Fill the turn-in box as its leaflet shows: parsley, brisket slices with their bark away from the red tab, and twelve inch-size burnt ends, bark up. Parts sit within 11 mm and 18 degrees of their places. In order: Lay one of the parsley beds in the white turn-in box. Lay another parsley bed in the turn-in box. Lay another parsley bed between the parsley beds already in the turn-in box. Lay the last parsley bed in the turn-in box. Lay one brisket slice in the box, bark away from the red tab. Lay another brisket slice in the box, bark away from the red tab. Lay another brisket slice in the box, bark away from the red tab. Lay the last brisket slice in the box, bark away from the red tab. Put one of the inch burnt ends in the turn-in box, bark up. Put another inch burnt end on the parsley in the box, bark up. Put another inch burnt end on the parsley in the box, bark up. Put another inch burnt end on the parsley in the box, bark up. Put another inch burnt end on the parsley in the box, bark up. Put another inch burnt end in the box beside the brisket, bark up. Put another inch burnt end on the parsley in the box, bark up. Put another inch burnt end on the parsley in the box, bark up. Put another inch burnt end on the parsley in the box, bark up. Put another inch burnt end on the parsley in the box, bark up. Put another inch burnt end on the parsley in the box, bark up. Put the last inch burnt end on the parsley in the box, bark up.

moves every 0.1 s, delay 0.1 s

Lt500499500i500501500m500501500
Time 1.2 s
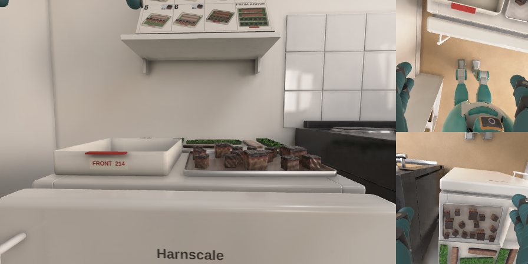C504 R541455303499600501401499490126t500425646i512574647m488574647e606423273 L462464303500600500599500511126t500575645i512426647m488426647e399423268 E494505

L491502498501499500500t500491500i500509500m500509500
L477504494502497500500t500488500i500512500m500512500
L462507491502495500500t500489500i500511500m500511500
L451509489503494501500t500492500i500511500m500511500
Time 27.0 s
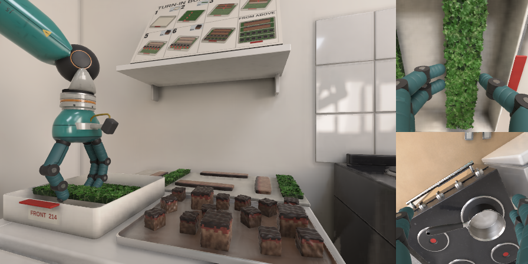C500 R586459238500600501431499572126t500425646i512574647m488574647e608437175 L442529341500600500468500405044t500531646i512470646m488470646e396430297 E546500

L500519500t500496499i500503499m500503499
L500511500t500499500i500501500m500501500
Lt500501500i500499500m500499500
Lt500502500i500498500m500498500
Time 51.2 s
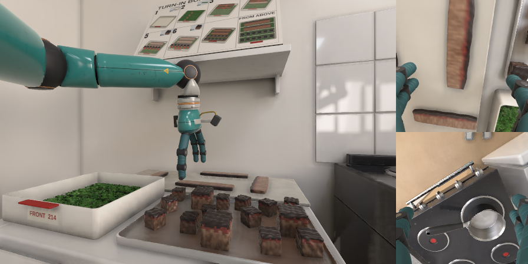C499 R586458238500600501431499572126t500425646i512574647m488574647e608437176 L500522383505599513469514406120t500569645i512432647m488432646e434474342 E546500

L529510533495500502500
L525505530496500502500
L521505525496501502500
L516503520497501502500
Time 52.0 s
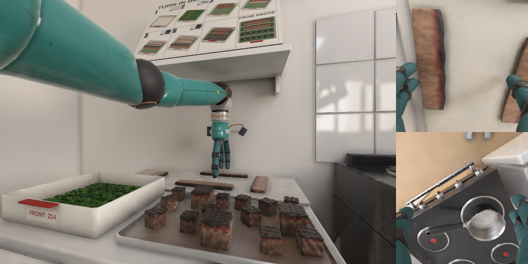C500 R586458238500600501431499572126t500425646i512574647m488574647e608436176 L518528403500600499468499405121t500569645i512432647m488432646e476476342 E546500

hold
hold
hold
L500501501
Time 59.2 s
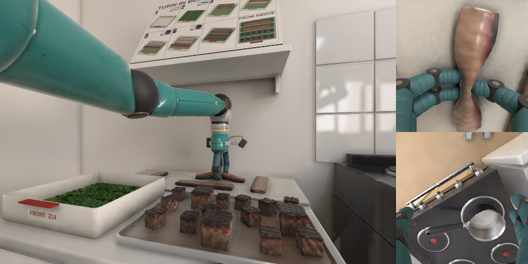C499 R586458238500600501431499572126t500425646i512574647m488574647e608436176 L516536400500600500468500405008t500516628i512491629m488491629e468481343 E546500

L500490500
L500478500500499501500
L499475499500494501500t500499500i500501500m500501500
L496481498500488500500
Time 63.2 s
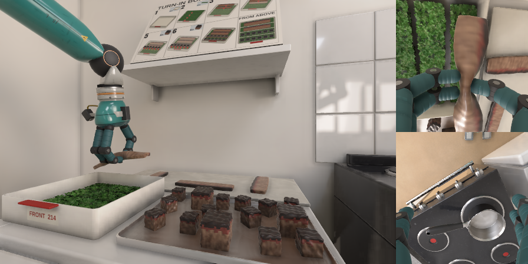C500 R586459238500600501431499572126t500425646i512574647m488574647e608437175 L451517367505599516530483594010t500517630i512490631m488490631e403430306 E546500

L500515500
L500519500
L499519500
L499518499
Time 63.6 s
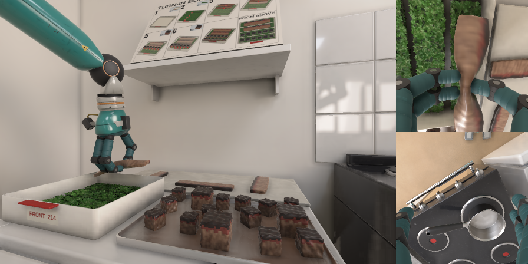C500 R586459238500600501431499572126t500425646i512574647m488574647e608437175 L451524367505599516530483594010t500517630i512490631m488490631e404432309 E546500

L500515500
L501509501t500502500i500496500m500496500
L501503502t500509501i500487500m500487500
Lt500512501i500484500m500484500
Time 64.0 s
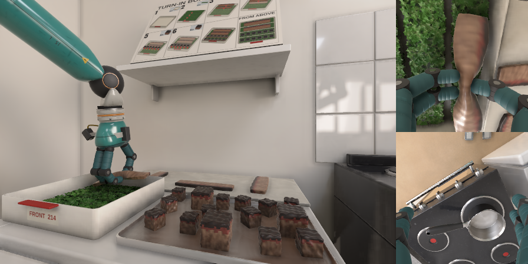C500 R586459238500600501431499572126t500425646i512574647m488574647e608437175 L451529367505599516531483594018t500520630i512486631m488486631e404434311 E546500

Lt500511501i500484500m500484500
Lt500507500i500489499
Lt500505500i500495499m500495499
L500500501i500499500m500499500
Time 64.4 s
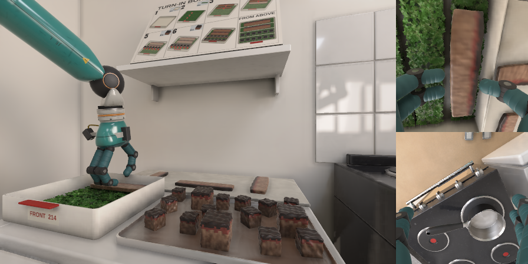C499 R586459238500600501431499572126t500425646i512574647m488574647e608437175 L451529367505599516531483594043t500530630i512470630m488471631e404434311 E546500

hold
Lt500501499
hold
L500499500
L501490500t500499500
L503482501498501500500t500501500i500498500m500498500
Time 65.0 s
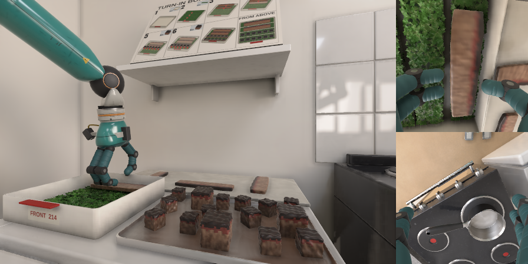C500 R586459238500600501431499572126t500425646i512574647m488574647e608437175 L451528367505599516530483594044t500532629i512471631m488471631e404433310 E546500

L511486504495501502500t500500501
L522495507491500503500t500501500
L538502511490501503500
L552505514491501503500
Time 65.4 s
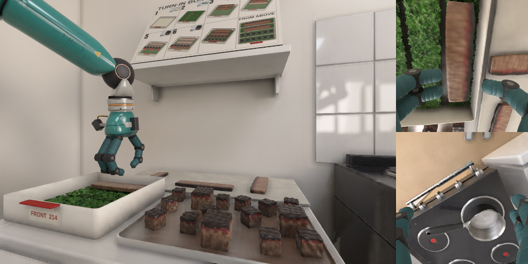C499 R586459238500600501431499572126t500425646i512574647m488574647e608437175 L461523370502600505532495594047t500532630i512469631m488469631e407443320 E546500

L561504515494501502500
L564503515498501501500e542565542
L560505513500502501500e548548531
L553508511501502500500t500499500
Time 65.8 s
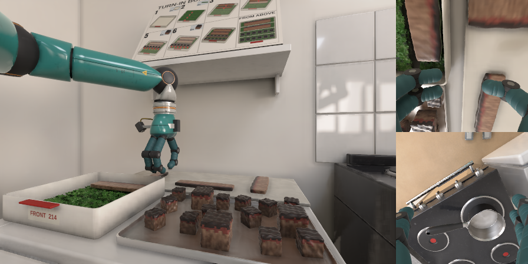C500 R586459238500600501431499572126t500425646i512574647m488574647e608437175 L484525375500600499534501594047t500533629i512469631m488469631e424470338 E546500

L543509510501501500500
L534506508501501500500
L520503504
hold
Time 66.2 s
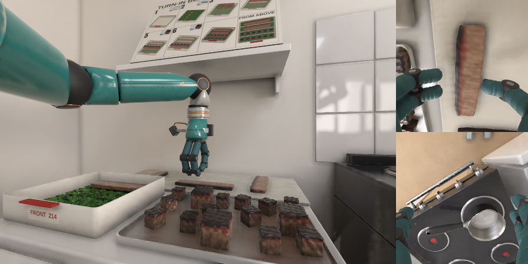C500 R586458238500600501431499572126t500425646i512574647m488574647e608436176 L502527379500600499536501593046t500532629i512469631m488469631e438478343 E546500

hold
hold
hold
hold
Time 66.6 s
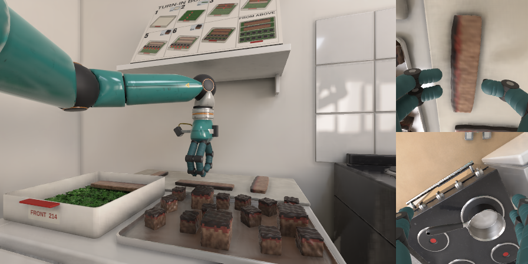C500 R586458238500600501431499572126t500425646i512574647m488574647e608436176 L502527379500600500536500593046t500532629i512469631m488469631e438478343 E546500

L502508502
L503515503
L502518502
L501516500
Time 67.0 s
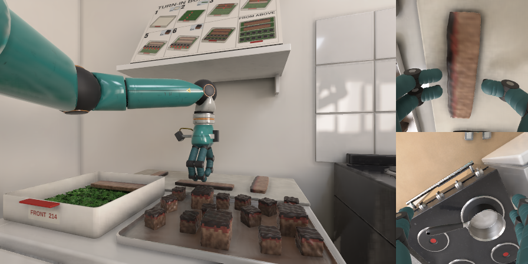C500 R586458238500600501431499572126t500425646i512574647m488574647e608436176 L503533380500600500536501593046t500532629i512469631m488469631e439480343 E546500

L501510499
hold
hold
L499500500
L499501500
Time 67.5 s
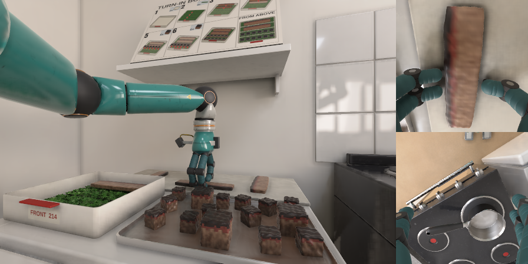C500 R586458238500600501431499572126t500425646i512574647m488574647e608436176 L503535380500600500536500593046t500532629i512469631m488469631e439481343 E546500

L500502500t500494500i500504500m500504500
Lt500486500i500512500m500512500
Li500512500m500512500
Lt500490500i500512500m500512500
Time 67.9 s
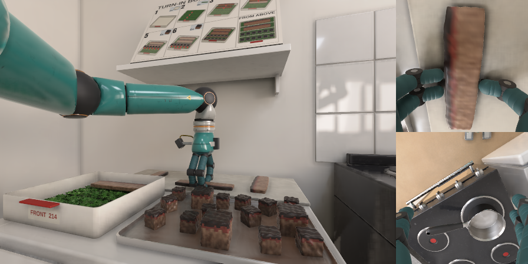C500 R586458238500600501431499572126t500425646i512574647m488574647e608436176 L503536380500600500536500593028t500522630i512477631m488477631e439481343 E546500

L500501500t500503499i500501499m500501499
L500502501t500499498i500503498m500503498
L500503501t500495496i500505497m500505497
Li500507497m500507497
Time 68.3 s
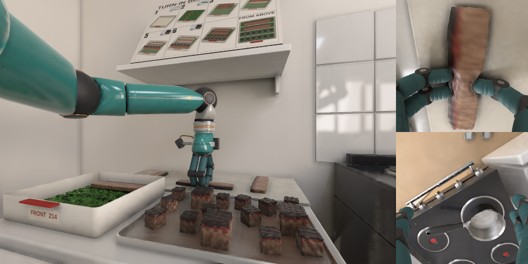C499 R586458238500600501431499572126t500425646i512574647m488574647e608436176 L503536380500600500536500593024t500521629i512480630m488480630e439482343 E546500

L500502500t500493497
Li500505499m500505499
L500501500i500504499m500504499
L500502500t500496499i500504499m500504499
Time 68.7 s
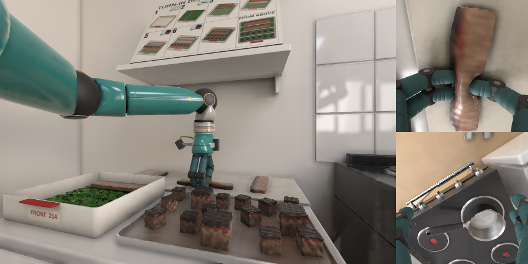C499 R586458238500600501431499572126t500425646i512574647m488574647e608436176 L503537380500600500536500593014t500516627i512485628m488485628e439482343 E546500

Lt500496499i500504499m500504499
Lt500495499i500504500m500504500
L500502500
Lt500498501
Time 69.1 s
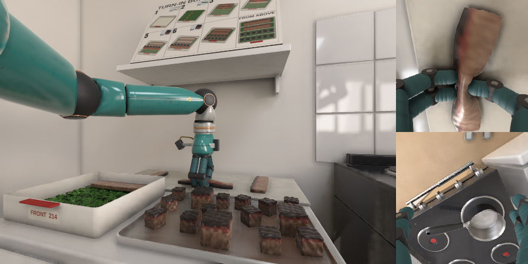C499 R586458238500600501431499572126t500425646i512574647m488574647e608436176 L503537380500600500536500593008t500513626i512488628m488488628e439482343 E546500

Lt500500501i500501501m500501501
hold
Lt500501502i500500502m500500502
L500503501
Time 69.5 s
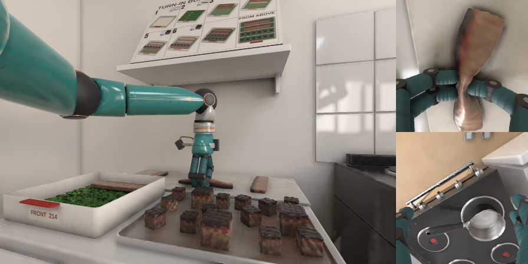C499 R586458238500600501431499572126t500425646i512574647m488574647e608436176 L503537380500600500536500593008t500513627i512488628m488489628e439482343 E546500

Lt500501502
hold
hold
L500490500506501498500t500501501m500500501
L499475499511501496500i500500501
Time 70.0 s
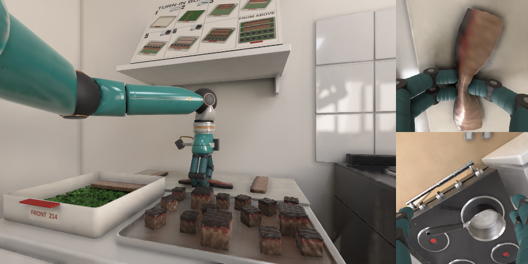C499 R586458238500600501431499572126t500425646i512574647m488574647e608437176 L503536380500600501536499593009t500514628i512488630m488488630e437481343 E546500

L499465498513501495500
L498466497513503496500
L494476497509510499500
L489486496504517502500
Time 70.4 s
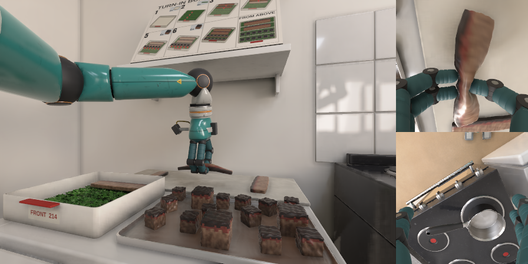C499 R586458238500600501431499572126t500425646i512574647m488574647e608436176 L502522380507598520539479589011t500515630i512487631m488487631e429473341 E546500

L483490494502526505500
L480490492501533507500
L478492490499535507500
L477495491497536507500
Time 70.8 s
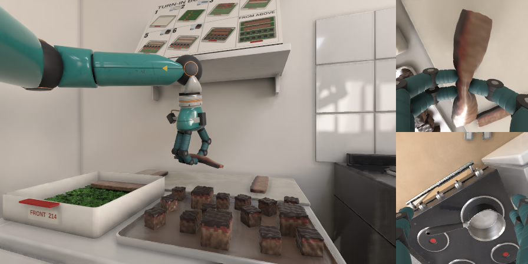C499 R586458238500600501431499572126t500425646i512574647m488574647e608436176 L493518376507598519578483560011t500515630i512487631m488487631e421466337 E546500

L477497492496536508500
L478497492495536508500
L478498491495537506500
L477498491495537505500
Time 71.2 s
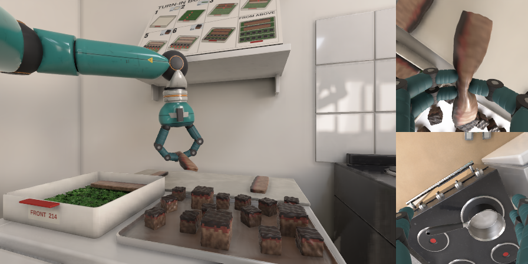C500 R586458238500600501431499572126t500425646i512574647m488574647e608436176 L485517373504599510598494517011t500515630i512487631m488487631e415460333 E546500

L477499491495537505500
L477500491496538504500
L476501491497538503500
L476501491498538502500
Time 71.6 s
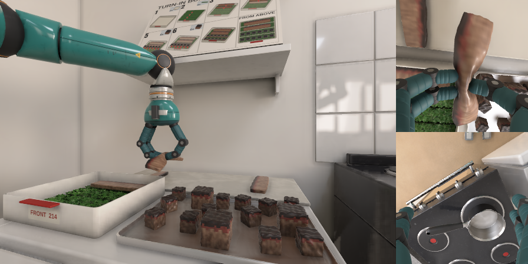C500 R586458238500600501431499572126t500425646i512574647m488574647e608436175 L473516368501600502589500455011t500515630i512487631m488487631e410452327 E546500

L477501490498538501500
L477500490499539500500e490477481
L477499491500539500500
L477499491500538500500
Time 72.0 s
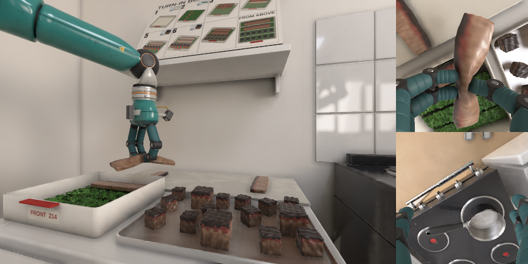C500 R586458238500600501431499572126t500425646i512574647m488574647e608436175 L464517364500600500555500417011t500515630i512487631m488487631e406442319 E546500

L476500490500538500500
L477499490500538500500
L478499491500537500500
L480500492500534500500
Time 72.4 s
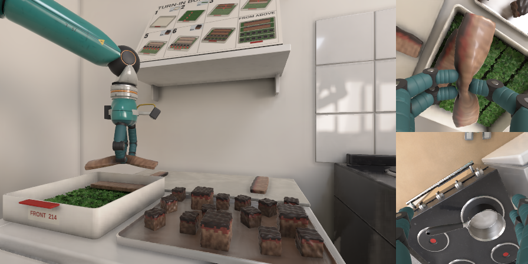C500 R586459238500600501431499572126t500425646i512574647m488574647e608437175 L454517360500600500502500400011t500515630i512487631m488487631e402435310 E546500

L484501494500525500500
L490502496500516500500
L496501498500508501500
hold
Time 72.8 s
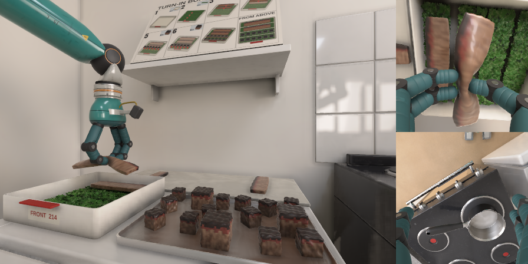C500 R586459238500600501431499572126t500425646i512574647m488574647e608437175 L448517358500600500468500405011t500515630i512487631m488487631e401433306 E546500

L500500500
hold
hold
hold
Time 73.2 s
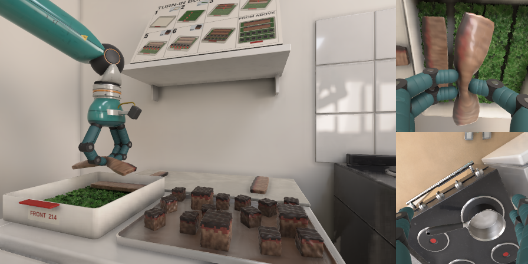C500 R586459238500600501431499572126t500425646i512574647m488574647e608436175 L448517357500600500468500405011t500515630i512487631m488487631e401433307 E546500

hold
L500509500
L500519500
L500523499
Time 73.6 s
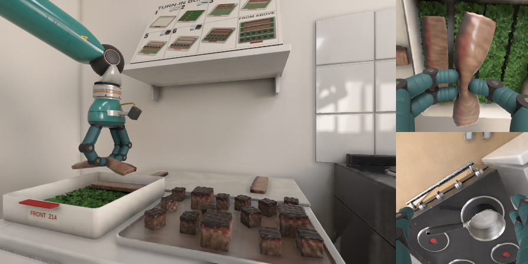C499 R586459238500600501431499572126t500425646i512574647m488574647e608437175 L448520358500600500468500405011t500515630i512487631m488487631e401434308 E546500

L501523499500500499500
L501522499
L500520499
L500512500t500503500i500496500m500497500
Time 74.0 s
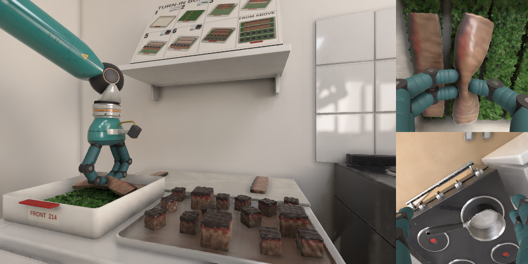C500 R586459238500600501431499572126t500425646i512574647m488574647e608436175 L448530357500600500468500405011t500515630i512487631m488487631e402436311 E546500

Lt500510501i500489500m500489500
Lt500514501i500485500m500485500
Lt500512501i500486500m500487500
Lt500509500m500490499
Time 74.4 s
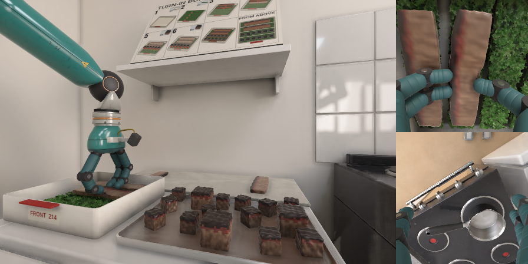C500 R586459238500600501431499572126t500425646i512574647m488574647e608437175 L448532357500600500468500405034t500527631i512476631m488476631e402437312 E546500

Lt500503500i500496500m500496499
Lm500499500
Lt500498499i500501500m500501500
hold
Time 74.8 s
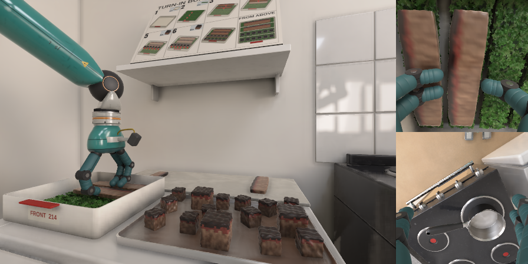C500 R586459238500600501431499572126t500425646i512574647m488574647e608437175 L448532357500600500468500405043t500530630i512471631m488471631e402437312 E546500

Lt500499499
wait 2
L500489500e496500496
L501479501500499500500t500502500i500498500m500498500
L502480506500494500500
L504488512500487501500
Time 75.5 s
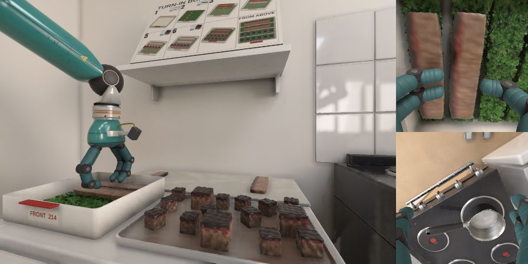C499 R586459238500600501431499572126t500425646i512574647m488574647e608437176 L448526359500600500472500404045t500531630i512470631m488470631e401436310 E546500

L508495520500479500500
L510500528500471500500
L511501533500466500500
L512501534500464500500
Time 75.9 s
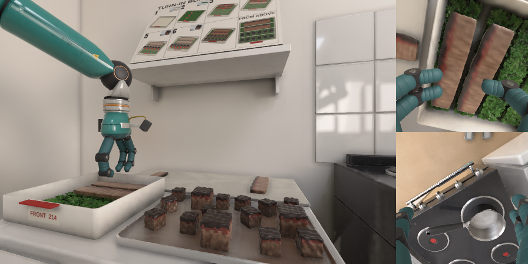C500 R586459238500600501431499572126t500425646i512574647m488574647e608437175 L452524370500600500513500401046t500532630i512469631m488469631e404442318 E546500

L512500535501463499500
L512499535503463498500
L512499533505464498500
L512501532506465498500
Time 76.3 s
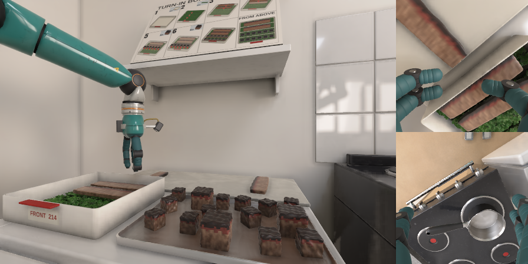C500 R586459238500600501431499572126t500425646i512574647m488574647e608437175 L458524385502600504563502423046t500532630i512469631m488469631e409453327 E546500

L512505533501465499500
L511509532495467500500
L510510526495473501500
L507506518497481501500
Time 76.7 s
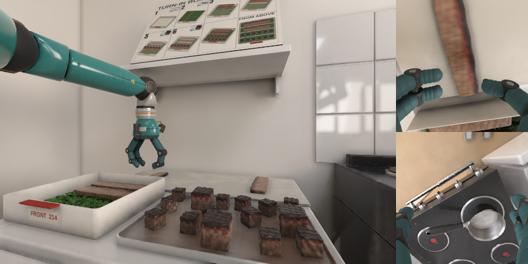C500 R586459238500600501431499572126t500425646i512574647m488574647e608437175 L462527397501600501590500457046t500532630i512469631m488469631e420467336 E546500

L503502509499490501500
hold
L500500500
L500500500501500500500
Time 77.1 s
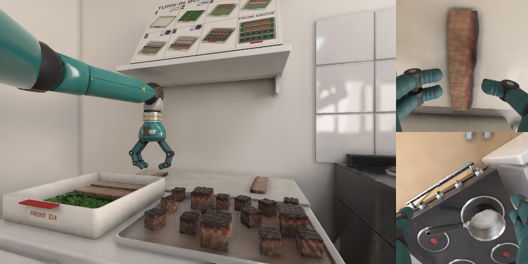C499 R586459238500600501431499572126t500425646i512574647m488574647e608437175 L463528400500600500595500469046t500532630i512469631m488469631e423469338 E546500

hold
hold
L500508501500499500500
L500516501500498500500
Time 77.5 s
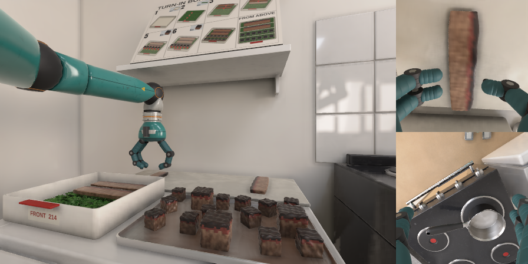C500 R586459238500600501431499572126t500425646i512574647m488574647e608437175 L463528400500600500595500470046t500532630i512469631m488469631e423470338 E546500

L500519501
L500515501
L499509500
hold
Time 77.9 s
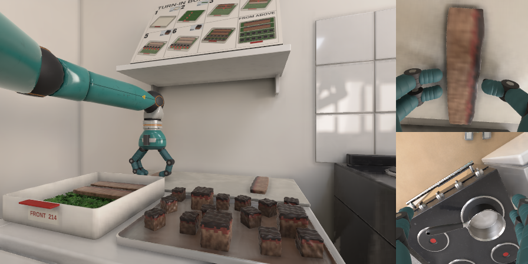C500 R586459238500600501431499572126t500425646i512574647m488574647e608437175 L463535401500600500596500471046t500532630i512469631m488469631e423472338 E546500

hold
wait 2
L501501500
L500502500t500498500i500504500m500504500
Lt500490500i500512500m500512500
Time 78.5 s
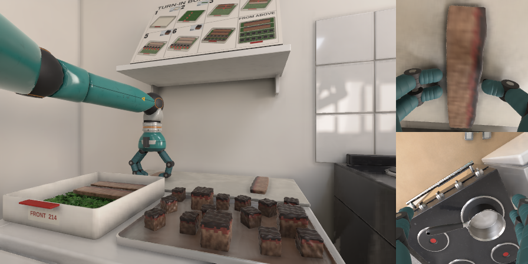C500 R586459238500600501431499572126t500425646i512574647m488574647e608437175 L463536401500600500596500471046t500532630i512469631m488469631e423472338 E546500

Lt500486500i500512500m500512500
Li500511500m500512500
Lt500492500i500506500m500505500
L500502500t500500499i500501499m500501499
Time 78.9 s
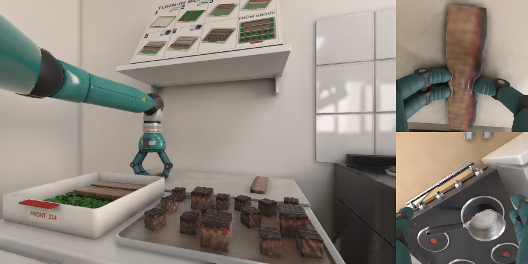C500 R586459238500600501431499572126t500425646i512574647m488574647e608437175 L463536401500600500596500471024t500521630i512480631m488480631e423472338 E546500

L500503500t500502498i500504498m500503498
L500503500t500498496i500507497m500507497
Lt500494496i500509497m500509497
L501502500
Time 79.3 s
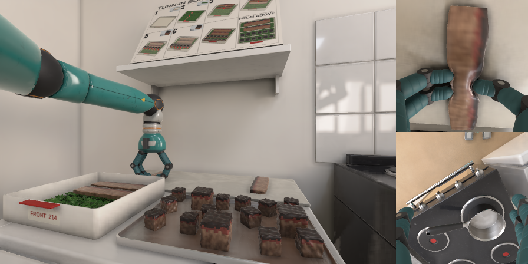C499 R586459238500600501431499572126t500425646i512574647m488574647e608437175 L463536401500600500596500471021t500521628i512484630m488483630e423472338 E546500

L501502500t500494498i500506498m500506498
Lt500495499i500505499m500505499
hold
L500502500t500498501i500503501m500502501
